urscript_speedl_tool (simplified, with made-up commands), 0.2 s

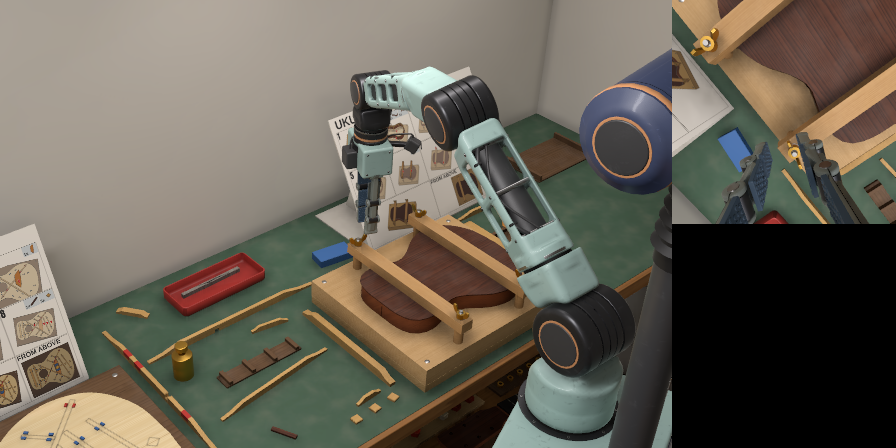R 77 1102 1613, 0 100 0, 30 0 -95, 32. Base. Camera 1216, 1 57 82, 100 -1 0

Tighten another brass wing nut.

speedl(in_tool([0.151, -0.050, 0.002, 0.00, 0.01, -1.86]), a=5)
rq_move(196)
set_base([0.000, 0.000, 0.00])
